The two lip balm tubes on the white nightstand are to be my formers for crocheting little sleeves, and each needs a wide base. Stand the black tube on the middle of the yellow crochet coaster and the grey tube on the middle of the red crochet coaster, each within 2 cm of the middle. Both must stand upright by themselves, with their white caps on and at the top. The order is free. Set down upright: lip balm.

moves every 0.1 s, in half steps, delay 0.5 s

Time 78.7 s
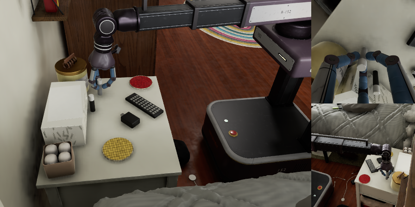C539 R454650462486599500548507412016t500484646i513508646m487508646e486589469

hold
R500498500
R500488500e500488500
R500472500e500472500
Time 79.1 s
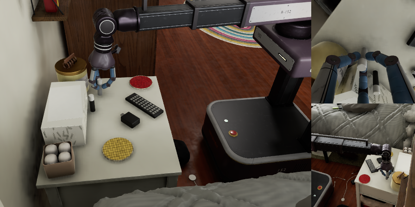C539 R454650462486599500548507412013t500485646i512507645m488507645e486589469

R500456500e500458500
R500448500e500450500
R500454500e500454500
R500472500e500472500
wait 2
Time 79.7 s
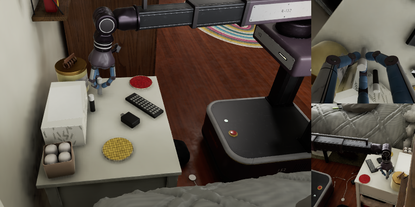C539 R454646462486599500548507412013t500485646i512507645m488507645e486585469

hold
R515500510
R534500521501500498500
R561500535502500496500
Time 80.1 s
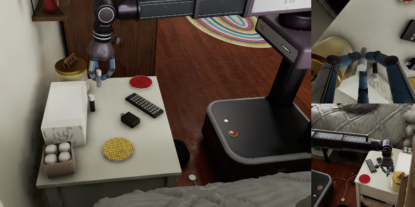C539 R454640462486599500548507412013t500485646i512507645m488507645e486579469

R577500543
R586500551502500496500
R590500552502500496500
R592500553503500495500
R590500552
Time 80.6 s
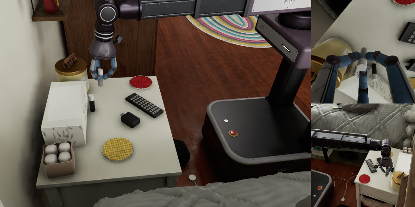C539 R457640464487599500548507412013t500485646i512507645m488507645e491579472

R584500547503500495500
R571500540
R554500531
R538500522501500498500
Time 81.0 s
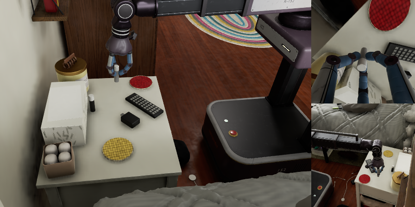C539 R473640473489599501548507413013t500485646i512507645m488507645e506579480

R520500513
hold
hold
hold
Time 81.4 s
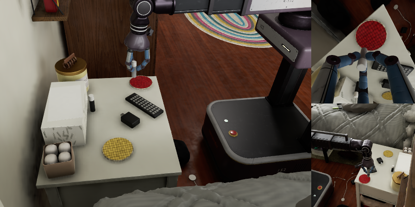C539 R488640481491600503548507413013t500485646i512507645m488507645e518579487

hold
R500510500e500510500
R500526500e500526500
R500542500i492496496m508495496e500542500
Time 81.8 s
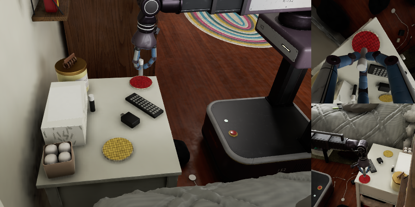C539 R491640483491600503548507413013t500485646i512507645m488507645e521579488

R500544500e500546500
R500536500e500536500
hold
hold
hold
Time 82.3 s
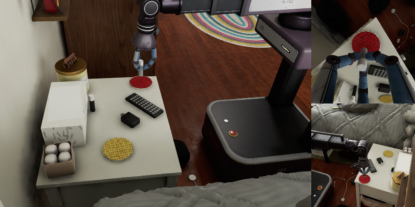C539 R491643483492600503548507413013t500485646i512507645m488507645e521583488

Ri493496496
Rt500503498i497498498m503498498
Rt500499500i501500500m499500500
hold
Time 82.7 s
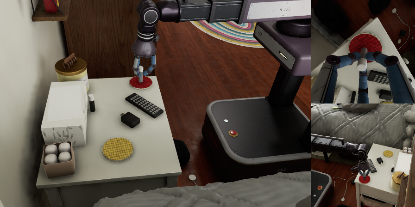C539 R491649483492600503548507413013t500485646i512508645m488507645e521587488

Rt500498500i501501500m499501500
Rt500498500i502501500m498501500
Rt500496500i503502500m497502500
Rt500492500i508504500m492504500
Ri507504501m493504501
Rt500495501i506503501m494503501
hold
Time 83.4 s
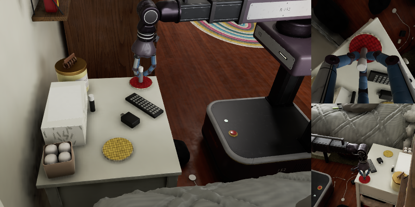C539 R491649483492600503548507413018t500482646i514508645m486508646e521587488

hold
R500498500m499501500
R500486500e500486500
R500470500e500470500
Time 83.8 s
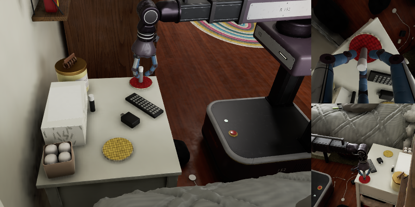C539 R491649483492600503548507413034t500475646i521512646m479512646e521587488

R500452500e500456500
R500446500e500448500
R500452500e500452500
R500470500e500470500
hold
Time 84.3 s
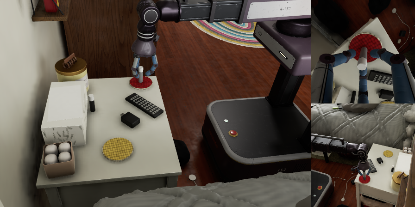C539 R491646483492600503548507413036t500474647i522513646m477513647e521585488

hold
hold
R492500480498498504500
R481498458498496508500
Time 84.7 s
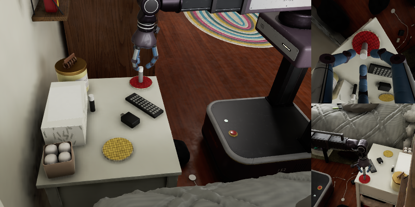C539 R491638483492600503548507413037t500474647i522513646m477513647e521577488

R468496428498492512500
R455496410496490516500
R444494400495490518500
R435492400496490520500
R430490406496490520500
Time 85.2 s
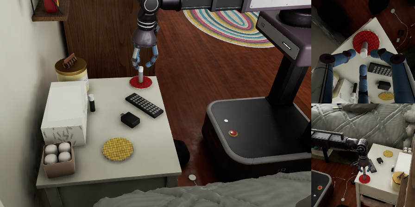C539 R491638481490600502549507413037t500474647i522513646m477513646e521577486

R425488410496490520500
R421488415496490520500
R415486421498490521500
R420486430497490519500
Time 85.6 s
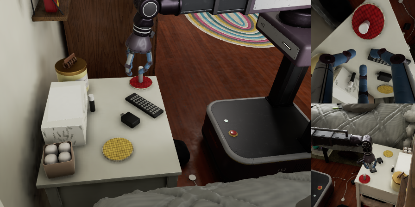C539 R482637466481598500553510416037t500474647i522513646m477513646e517577472

R426486443498492517500
R442488460498494512500
R458492473499496511500
R478496486
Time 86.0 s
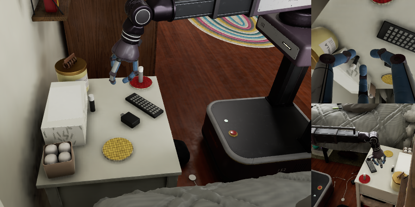C539 R468635449469595496556516419037t500474647i522513646m477513647e509577460

R492498494
hold
hold
R500504500
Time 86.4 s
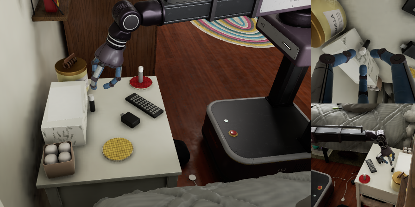C539 R455633440460591494558520421037t500474647i522513646m477513647e502577454

R500516500e500516500
R500534500e498534499
R500552500e496546500
R500564500e492554498
R500566500e492554498
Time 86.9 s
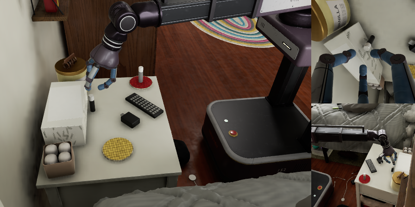C539 R453633438458591493558521422037t500474647i522513646m477513647e501577453

R500564500e494554499
R500556500e502554501
R500540500e506544501
hold
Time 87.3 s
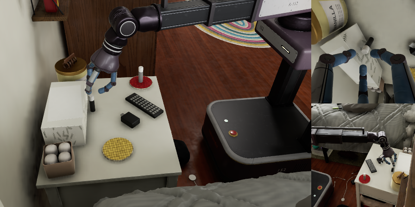C539 R453639438458591493559521422037t500474647i522513646m477513647e501584453

hold
hold
Rt500503500i499499500m502499500
Rt500509500i494496500m507496500
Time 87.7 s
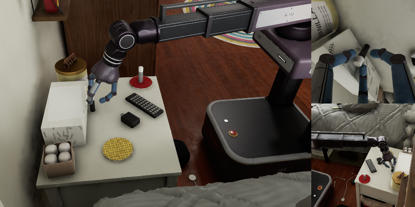C539 R453649438459591493559521422037t500474647i522513646m477513647e501594453

Rt500511500i490494500m510494500
Rt500503499i497498499m503498499
Rt500506497i492496497m508496497
Rt500509496i490495495m510494495
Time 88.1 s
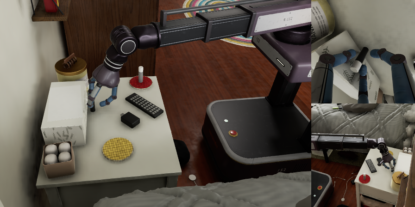C539 R453650438458591493558521422036t500474647i522513646m477513646e501595453

hold
Rm507492496
Rt500508497m506491496
Rm505490496
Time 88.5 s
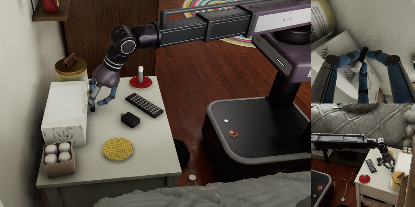C539 R453650438458591493558521422020t500482646i515508645m484510646e501595453

hold
hold
R500496500
R500484500e500484500
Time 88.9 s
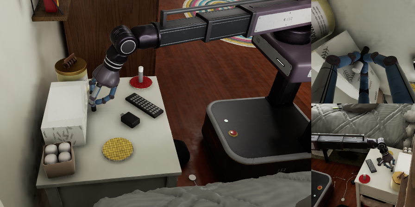C539 R453650438458591493558521422011t500485646i508505642m488511645e501595453

R500466500m505489496e500466500
R500452500e500454500
R500450500e500450500
R500460500e500460500
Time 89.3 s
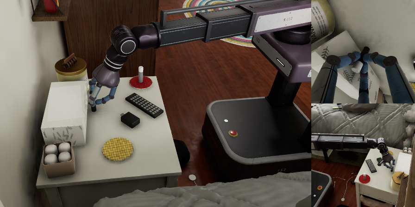C539 R453650438458591493558521422011t500484646i507505642m487510645e501595453

R500478500e500478500
hold
Rt500509496i499499500m505489496
hold
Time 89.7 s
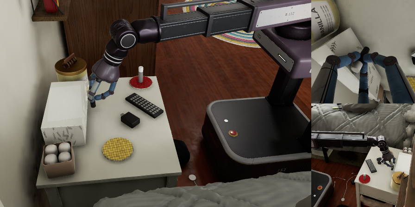C539 R453643438458591493558521422011t500484646i507504642m486509646e501588453

hold
R510500481
R524500459
R540500429
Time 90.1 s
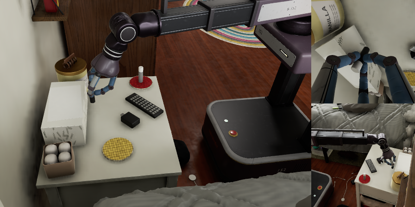C539 R453640438458591493558521422011t500484646i507504642m486509646e501585453

R552500410
R560500396
R563500391
R563500391
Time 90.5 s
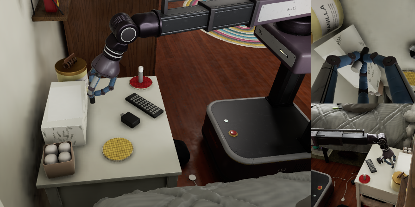C539 R455641435458591493559521422011t500484647i507504643m486509646e503585450

R562500392
R557500401
R550500415
R538500434
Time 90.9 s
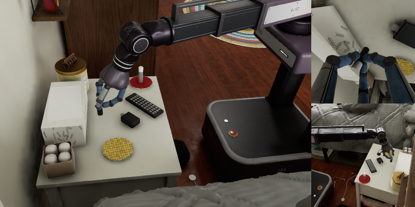C539 R465640418458591493558521422011t500484647i507504643m486509646e512585435

R526500455
R513500475
hold
R501500498
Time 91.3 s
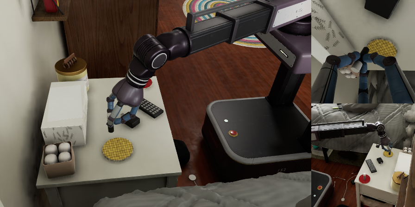C539 R475640399458590494558521422011t500484647i507504643m486509646e520585419

hold
hold
R500504500
R500518500e500518500
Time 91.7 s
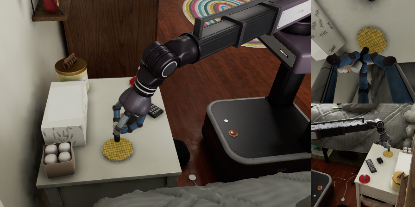C539 R478640393458591493558521422011t500484647i507504643m486509646e523585414

R500534500e500534500
R500546500e500544500
R500544500e500542500
R500530500t500508496i500499499e500530500
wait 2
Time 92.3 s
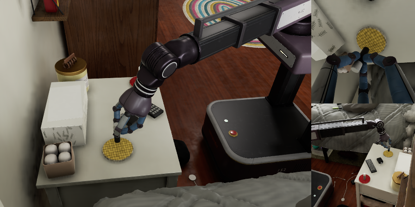C539 R478642393458591493558521422011t500484647i507504643m486509646e523587414

hold
Rt500507497i499500500m505493497
Rt500502499m501498499
Rt500499500i501500500m499500500
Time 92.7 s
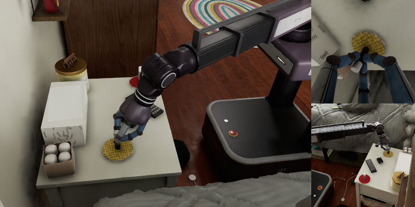C539 R478649393458591493558521422011t500484646i507504642m486509646e523594414

Rt500499500i502501500m499500500
Rt500498500i503501500m498501500
Rt500498500i503502501m498501500
Rt500493500i507504502m494503500
Rt500493500i511506503m494503500
Ri511506503
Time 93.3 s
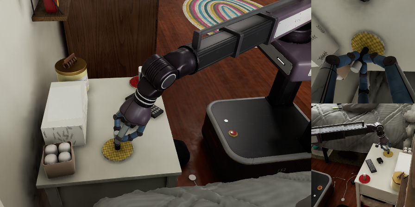C539 R479649393458591493558521422014t500482647i507504642m484510646e523593414

Ri508505503
Rt500499500
hold
Ri501501500
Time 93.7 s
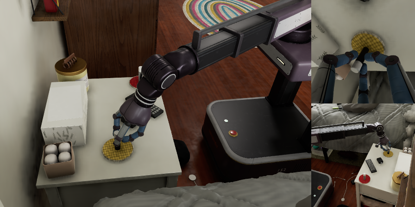C539 R479649393458591493558521422027t500476647i514508644m480512646e523593414

Ri501501500
hold
hold
R500498500
R500488500e500488500
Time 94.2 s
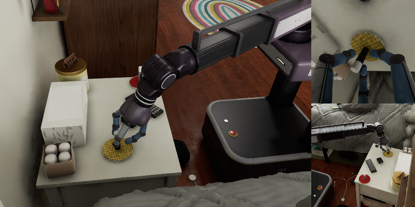C539 R478649393458591493558521422036t500474647i522513647m477513646e523593414

R500474500e500474500
R500454500e502460501
R500440500e505450503
R500432500e506446501
R500434500e505446503
R500438500e502446501
R500440500e498446499
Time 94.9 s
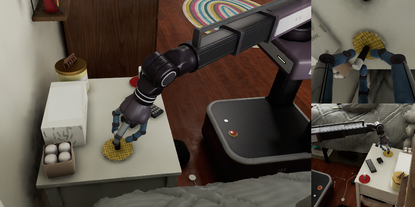C539 R478645393458590493558521422037t500474647i523513647m477513646e523590414

R500448500e494446499
R500464500e494460499
hold
hold
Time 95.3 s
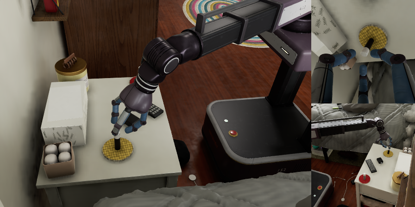C539 R478635393457590493558522422037t500474647i523513647m477513646e524580414

hold
hold
hold
hold
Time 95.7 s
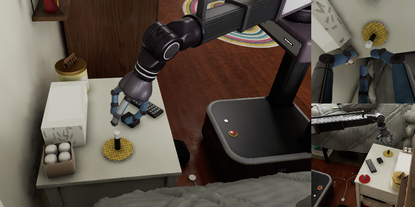C539 R478628393458591493558521422037t500474647i523513647m477513646e523572414

hold
hold
hold
hold
